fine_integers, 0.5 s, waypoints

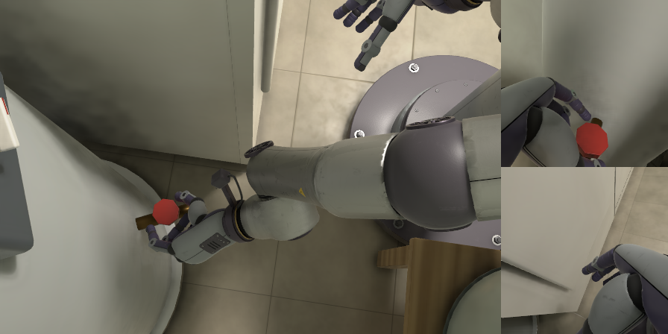R 374 -14 589, 59 45 -68, 6 -86 -51, 106, tips 16 -12 136, 28 115 137, 5 116 138, -18 116 134. L 662 234 397, 57 -44 -69, -54 -83 9, 31, tips 17 -14 137, 26 -87 138, 5 -35 96, -11 -30 86. Camera 515 331 1210, 1 -23 -97, -100 -3 0
37364,-1443,58910,-24731,1457,-8285,10560,1639,-1214,13572,2838,11469,13733,550,11575,13786,-1762,11578,13387,66175,23420,39726,25487,-7038,10362,3077,1699,-1415,13689,2577,-8746,13825,550,-3538,9644,-1089,-3028,8633

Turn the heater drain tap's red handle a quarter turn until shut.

37360,-1441,58908,-24726,1457,-8280,10560,1639,-1214,13573,2838,11469,13733,550,11575,13786,-1762,11577,13388,66115,23078,39788,27451,-2132,11516,3055,1621,-1471,13690,2562,-8761,13848,550,-3648,9854,-1087,-3011,8744
